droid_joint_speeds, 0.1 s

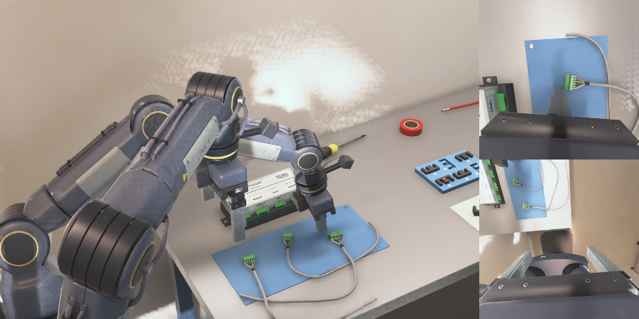R joints -32 15 10 83 -18 95 42, 372 -63 1167, 0 0 -100, 0 -100 0, 110. L joints -11 62 -1 53 -23 59 11, 677 103 878, 19 -3 -98, -15 -99 0, 0. Torso joints 489. Camera 44 -860 1892, 34 74 -58, 89 -45 -5

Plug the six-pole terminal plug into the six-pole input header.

[0.00, 0.00, 0.00, 0.00, 0.00, 0.00, 0.00, 0.00, -0.08, 0.04, 0.07, -0.49, 0.05, 0.55, -0.20, 0.78, -0.001]
